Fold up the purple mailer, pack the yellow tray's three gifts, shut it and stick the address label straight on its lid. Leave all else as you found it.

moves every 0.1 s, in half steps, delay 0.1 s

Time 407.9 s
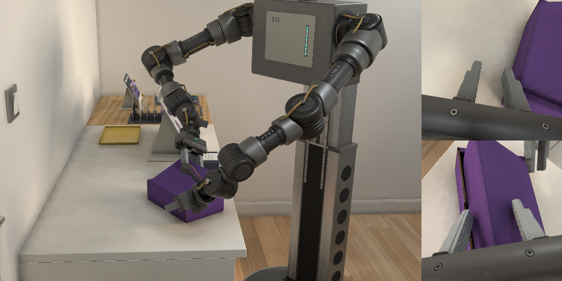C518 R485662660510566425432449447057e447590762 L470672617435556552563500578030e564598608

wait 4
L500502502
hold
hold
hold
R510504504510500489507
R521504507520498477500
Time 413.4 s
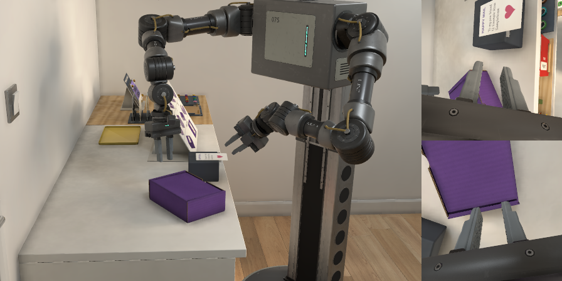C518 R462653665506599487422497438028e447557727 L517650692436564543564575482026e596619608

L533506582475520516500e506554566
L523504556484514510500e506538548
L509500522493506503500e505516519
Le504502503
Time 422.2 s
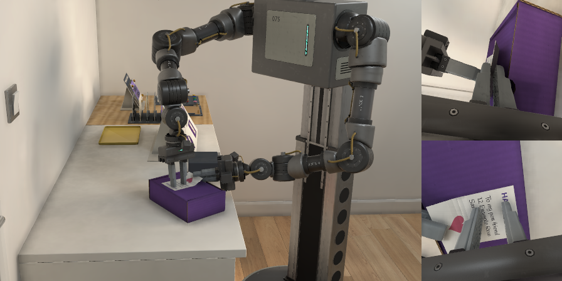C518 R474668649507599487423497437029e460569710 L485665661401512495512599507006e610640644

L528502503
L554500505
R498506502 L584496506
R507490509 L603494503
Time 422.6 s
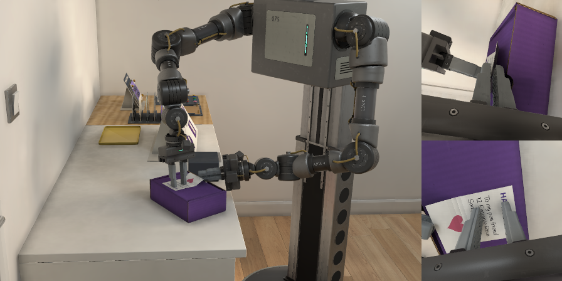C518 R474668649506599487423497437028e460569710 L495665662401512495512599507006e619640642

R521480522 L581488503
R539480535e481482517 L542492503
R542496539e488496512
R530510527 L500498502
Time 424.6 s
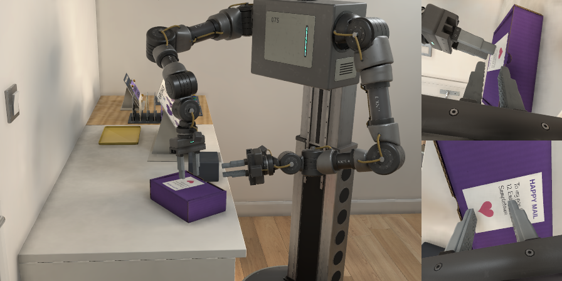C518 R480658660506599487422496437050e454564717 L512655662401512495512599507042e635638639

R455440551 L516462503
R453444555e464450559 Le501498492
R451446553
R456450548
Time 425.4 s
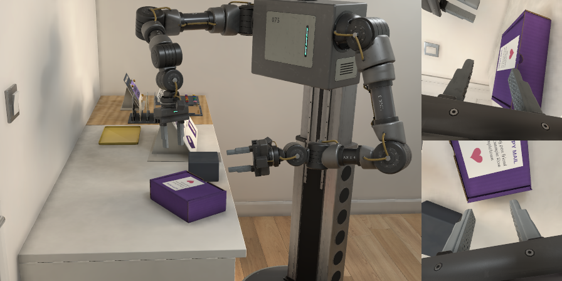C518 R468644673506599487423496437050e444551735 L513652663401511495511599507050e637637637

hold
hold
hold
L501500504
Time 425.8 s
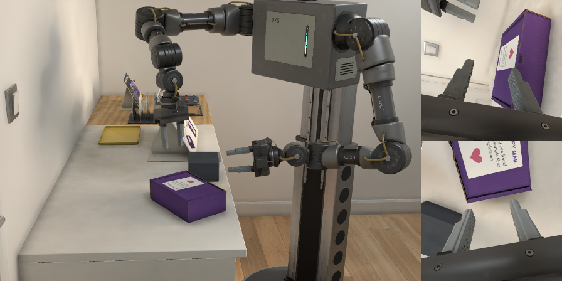C518 R468644673506599487422496437050e444551734 L513652663401511495511599507050e637637637

hold
hold
hold
hold
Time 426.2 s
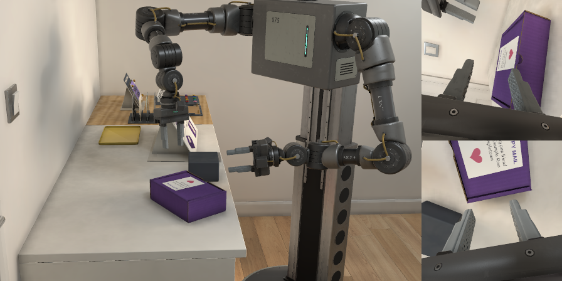C518 R468644673506599487422496437050e444551734 L513652663401511495511599507050e637637638

hold
hold
hold
hold
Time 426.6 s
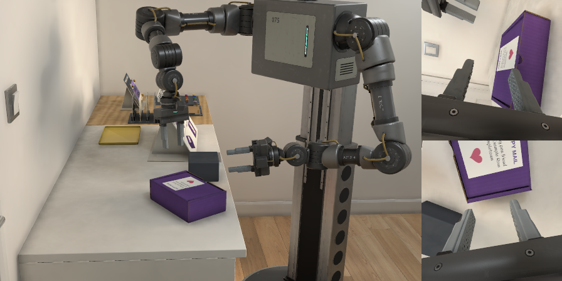C518 R468644673506599487422496437050e444551734 L513652663401511495511599507050e637637638

hold
hold
hold
hold
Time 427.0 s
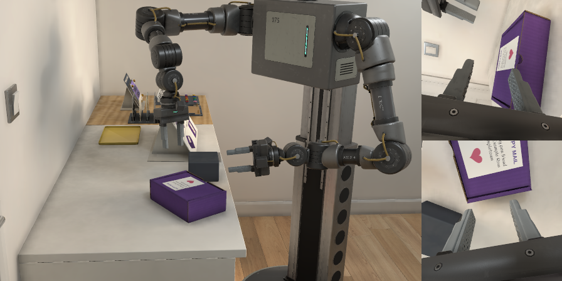C518 R468644673506599487422496437050e444551734 L513652663401511495511599507050e637637638

done
